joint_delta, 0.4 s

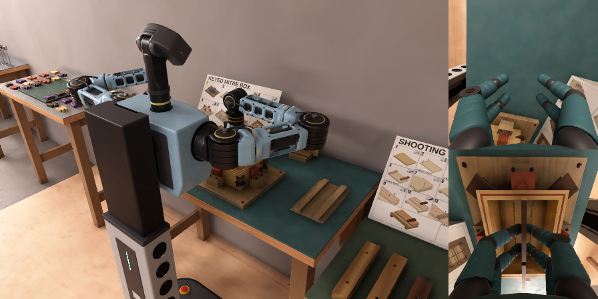R joints 89 36 -83 129 -85 95 93, 318 -68 110, -2 0 -100, -100 -1 2, 0, tips 19 -7 130, 19 9 130, -19 8 131, -19 -7 131. L joints 72 97 -60 136 100 -97 -124, 317 339 136, 0 0 -100, 96 27 0, 44, tips 19 30 131, 19 -30 131, -19 -30 131, -19 30 131. Torso joints 672. Base. Camera -572 -808 781, 65 58 -49, 65 -76 -4

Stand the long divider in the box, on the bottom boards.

R488503486504479490499501t500517491i500470481m500470480r500528481 L500500500500500500500501t500500500i500500500m500501500 B500500500
